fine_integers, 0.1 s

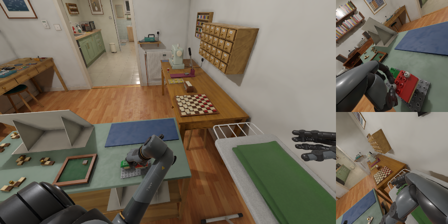R 506 -163 396, -2 88 -47, 96 -11 -25, 96, tips 17 -13 122, 29 106 124, 6 107 125, -18 107 121. L 375 355 77, 0 0 -100, 23 -97 0, 3, tips 17 -31 108, 25 -57 109, 6 -45 64, -13 -42 56. Camera 126 43 683, 69 39 -60, 49 -87 0
50604,-16274,39640,-17092,-13150,-7576,9600,1684,-1269,12194,2906,10595,12350,560,10698,12462,-1797,10678,12109,37540,35523,7719,-31180,-3570,56,325,1705,-3099,10764,2480,-5652,10899,560,-4495,6356,-1348,-4201,5644

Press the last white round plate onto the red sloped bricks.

50590,-16287,39644,-17093,-13148,-7581,9600,1682,-1267,12195,2905,10593,12351,560,10697,12462,-1797,10676,12109,37498,35502,7560,-31177,-3570,51,0,1819,-3544,10564,2485,-5195,10670,560,-4444,6419,-1330,-4167,5722
